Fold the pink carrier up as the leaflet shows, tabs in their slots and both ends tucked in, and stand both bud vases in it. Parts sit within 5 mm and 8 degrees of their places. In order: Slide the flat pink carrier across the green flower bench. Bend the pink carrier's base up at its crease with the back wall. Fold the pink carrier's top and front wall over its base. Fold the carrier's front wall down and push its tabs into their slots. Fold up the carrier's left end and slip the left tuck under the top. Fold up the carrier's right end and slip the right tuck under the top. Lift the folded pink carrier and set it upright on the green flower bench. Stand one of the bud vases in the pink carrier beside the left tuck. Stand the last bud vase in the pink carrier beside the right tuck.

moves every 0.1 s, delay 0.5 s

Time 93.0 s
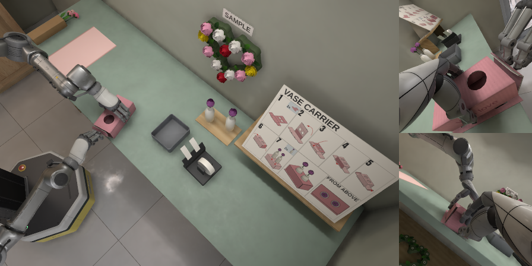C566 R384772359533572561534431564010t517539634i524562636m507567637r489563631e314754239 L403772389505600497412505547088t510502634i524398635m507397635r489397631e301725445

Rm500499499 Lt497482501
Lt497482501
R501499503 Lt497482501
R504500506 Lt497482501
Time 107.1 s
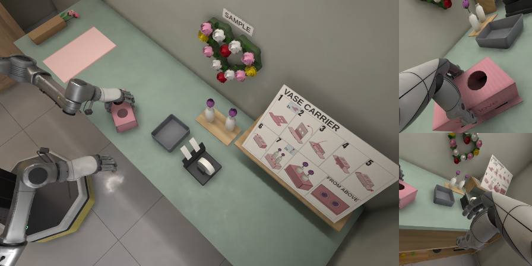C566 R412738314519598511594479528055t513515634i525587635m507587635r489587631e344725226 L409771398505600502410505457088t510502634i525398635m507398635r489397631e304737425

R513493484498507504500 Lt498481501
Lt498481501
Lt498481501
Lt498481501r499504501
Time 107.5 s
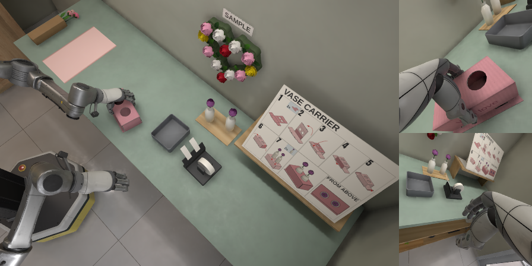C566 R426733298506600503600494507055t513515634i525587635m507587635r489587631e351716226 L410772399504600503417505445088t510502634i525398635m507398635r489397631e306737421

Lt498481501
Lt498481501r500503500
Lt498481501r500502500
R498499501 Lt498481501m500504500
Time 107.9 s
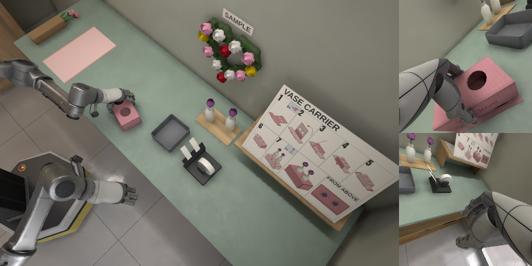C566 R433730290499600500600501495055t513515634i525587635m507587635r489587631e355712227 L410772399504600503416505445088t510502634i525398635m507398635r489397631e306737421

Lt497481501r500503500
Lt497481501
Lt497481501
Lt498484501i500509501
Lt499493501i500504501m500502500r500501500
Lt500501500i500499500m500499500r500499500
hold
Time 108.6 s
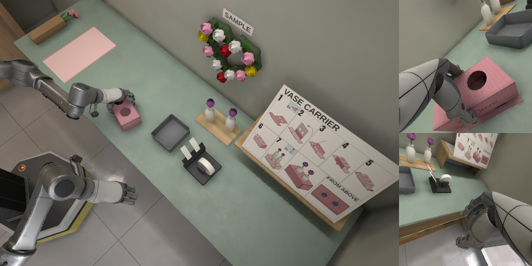C566 R433730290499600500600501496055t513515634i525587635m507587635r489587631e355712227 L410772399504600503416505445090t510504633i525397635m507397635r489397631e306737421

Lm500499500r500499500
Lt500500501i500499500m500499500r500499500
Lt500502500i500498500m500497500r500497500
Lt499505500i500495501m500494500r500494500
Lt499506499i500492499m500492500r500492500
Lt499505499i500494499
Li500498499
hold
Lt500498500
hold
Lt500497500
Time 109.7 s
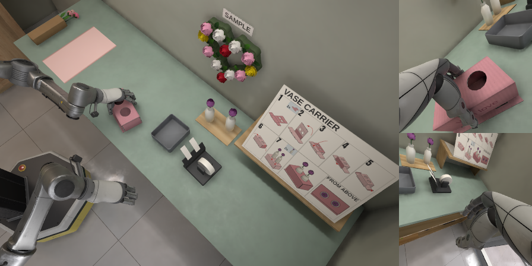C566 R433730290499600500600500496055t513515634i525587635m507587635r489587631e355712227 L410772399504600503416505445104t509511633i525388635m507390635r489390632e306737421

Lt500499501
Lt500499501
hold
hold
L499500501t501495501
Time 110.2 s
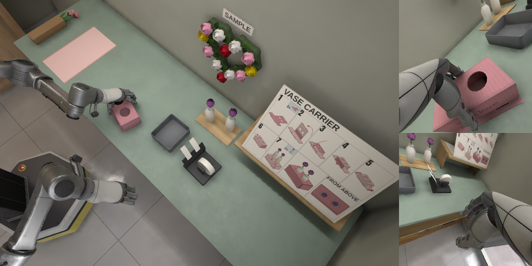C566 R433730290499600500600501496055t513515634i525587635m507587635r489587631e355712227 L410772399504600503416506445104t509512632i525388635m507387635r489387631e306737421

Lt501495502i500497499
Lt501495502
hold
hold
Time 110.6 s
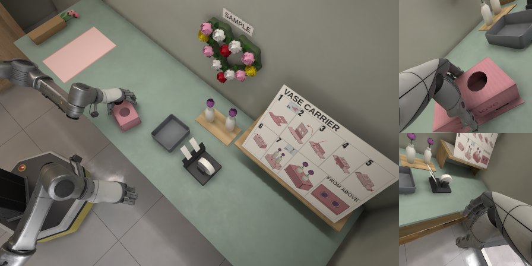C566 R433730290500600500600500496055t513515634i525587635m507587635r489587631e355712227 L410772399504600503416505445104t508514632i525388635m507387635r489387631e306737421

Lt501496501
L499495501i500501500
L499484501
L498472501t501495502i500503501
L495461501
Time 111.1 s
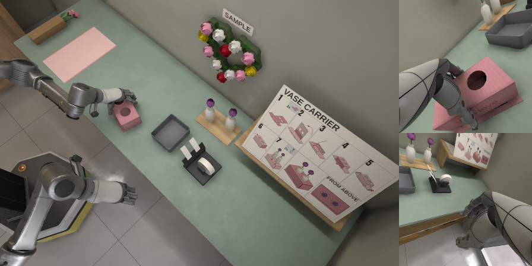C566 R433730290499600500600501496055t513515634i525587635m507587635r489587631e355712227 L410772399504600503416505445104t509511633i525385634m507387635r489387631e306737421

L488457503t501494502e505489510
L476462508500500500500i500502501e496494516
L464471513i500502501e485503520
L456483515500501500500i500502501e476510521
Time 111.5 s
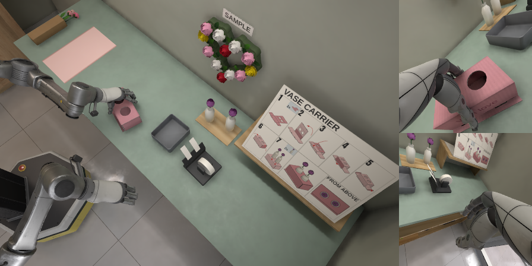C566 R433730290499600500600501496055t513515634i525587635m507587635r489587631e355712227 L410769399504600503416505445104t509512632i525385634m507387635r489387631e307737422

L453492516501503500500e469513522
L452496517501503500500t500498501e466512522
L452496516500503500500t500499500e465510522
L451496516500503500500
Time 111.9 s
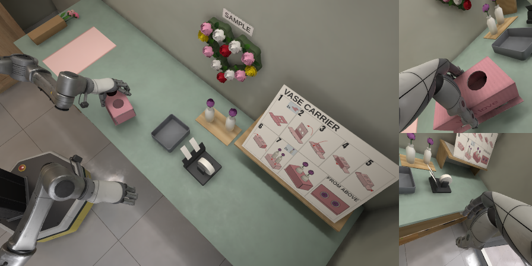C566 R433730290499600500600501496055t513515634i525587635m507587635r489587631e355712227 L405753400505600503416506445104t509509633i525387635m507387635r489387631e307734426

L451496516501503500500t500498501i499503501
L451496516501502500500
L451496516501502500500i499505501
L452496516501503500500e457501520
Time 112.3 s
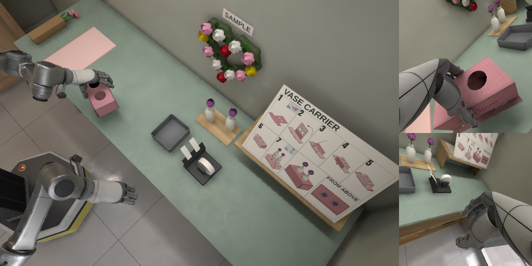C566 R433730290499600500600501496055t513515634i525587635m507587635r489587631e355712227 L385748407507600504415508448104t509508634i525387635m507387635r489387631e294739436

L459497514500503500500t500497501i500504501e463498518
L477498508i500502501e480498510
L492500502i500502501
L499500500i500501500
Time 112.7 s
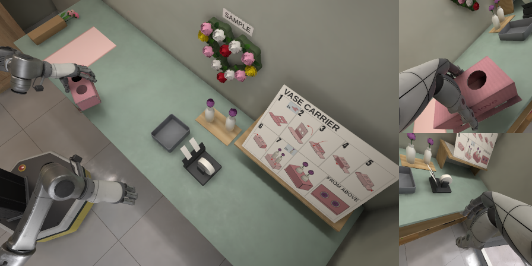C566 R433730290499600500600501496055t513515634i525587635m507587635r489587631e355712227 L365746413509600504413510452104t509511633i525386634m507387635r489387631e277743444

hold
hold
Lt500499500
Li500502501
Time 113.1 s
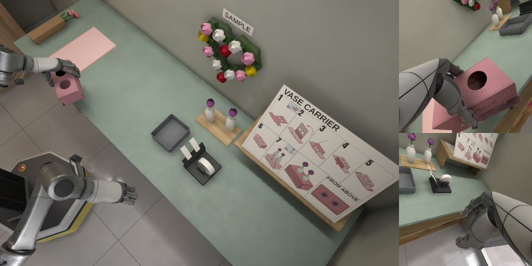C566 R433730290500600500600500496055t513515634i525587635m507587635r489587631e355712227 L349745418510599504411511455104t509509633i525389635m507387635r489387631e262743450

Li500503501
Li500504501
Lt500501500i500499500
Lt500502500i500496499
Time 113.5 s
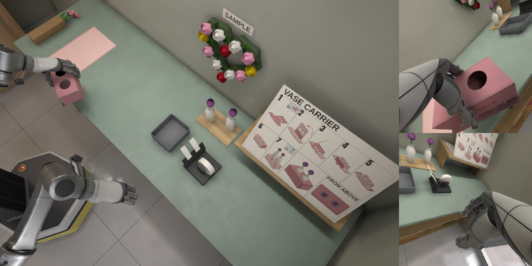C566 R433730290499600500600501496055t513515634i525587635m507587635r489587631e355712227 L350745418509599504411510455104t509509633i525389635m507387635r489387631e262743450

Li500496499
hold
hold
hold
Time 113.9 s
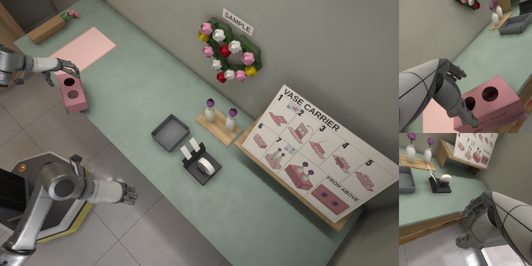C566 R433730290499600500600500496055t513515634i525587635m507587635r489587631e355712227 L349745418509599504411510455102t509508633i525392636m507387635r489387631e262743450

hold
hold
hold
hold
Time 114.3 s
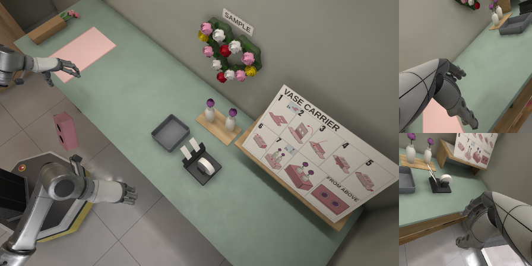C566 R433730290500600500600500496055t513515634i525587635m507587635r489587631e355712227 L349745418509599504411510455104t509510633i525388635m507387635r489387631e262743450

hold
hold
hold
hold
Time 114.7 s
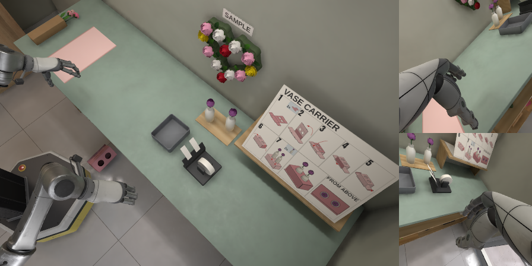C566 R433730290500600500600500496055t513515634i525587635m507587635r489587631e355712227 L349745418509599504411510455104t509510633i525388635m507387635r489387631e262743450

hold
hold
hold
B499500500
